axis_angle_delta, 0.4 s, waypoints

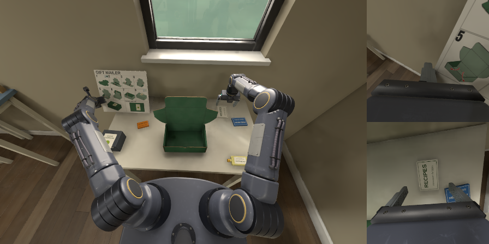R 681 -254 105, 14 0 -99, -3 -100 0, 108. L 695 676 73, 70 35 -62, 44 -90 -1, 0. Base. Head 3 54. Camera 46 6 750, 58 3 -81, 6 -100 0

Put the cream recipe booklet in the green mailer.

right position: 0.1 0.0 -0.1; rotation: 0.44 0.90 0.01 0.1
left position: 0.1 -5.0 -0.3; rotation: -0.32 0.72 -0.62 8.4; gripper: 0.0
base: 0.0 0.0 0.0
head: -0.1 0.0
